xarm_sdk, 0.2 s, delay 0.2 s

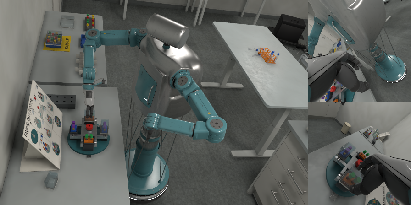R 441 -35 135, 0 0 -100, 35 94 0, 51, tips 15 13 124, 21 78 125, 4 78 124. L 240 275 204, 0 0 -100, 36 93 0, 53, tips 15 -13 124, 21 -81 125, 4 -81 125. Base. Camera 894 1137 1329, -46 -61 -64, -87 47 18
right.set_servo_cartesian([440.6, -34.6, 135.3, -179.9, 0.2, 159.3])
right.set_gripper_position(448)
right.move_thumb(14.6, 12.7, 123.9)
right.move_index(21.3, 78.2, 125.0)
right.move_middle(4.0, 78.3, 124.5)
left.set_servo_cartesian([240.3, 275.3, 203.6, -179.8, 0.2, 159.1])
left.set_gripper_position(471)
left.move_thumb(15.2, -12.9, 124.4)
left.move_index(21.5, -81.0, 125.2)
left.move_middle(4.3, -81.2, 125.4)
base.move(0.0, 0.0, 0.0)

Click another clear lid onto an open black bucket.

right.set_servo_cartesian([440.7, -35.0, 203.0, -179.8, 0.1, 159.2])
right.set_gripper_position(449)
right.move_thumb(15.5, 13.4, 123.9)
right.move_index(21.3, 79.1, 125.0)
right.move_middle(4.0, 79.9, 125.5)
left.set_servo_cartesian([240.5, 275.0, 203.3, -179.8, 0.2, 159.1])
left.set_gripper_position(469)
left.move_thumb(15.0, -12.5, 124.4)
left.move_index(21.5, -81.4, 125.2)
left.move_middle(4.4, -81.8, 125.4)
base.move(0.1, 0.0, 0.0)
